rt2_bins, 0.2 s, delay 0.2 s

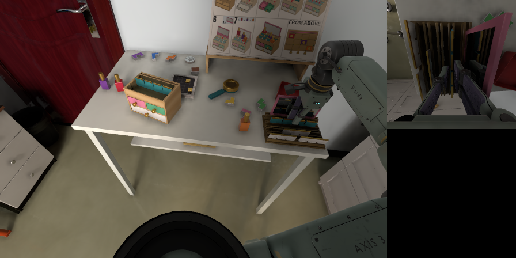R 625 -439 54, 7 -2 -100, 95 -30 7, 12. Base. Camera 232 -12 542, 63 -10 -77, -16 -99 0

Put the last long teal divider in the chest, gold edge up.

0 128 128 128 128 128 128 230 128 128 128
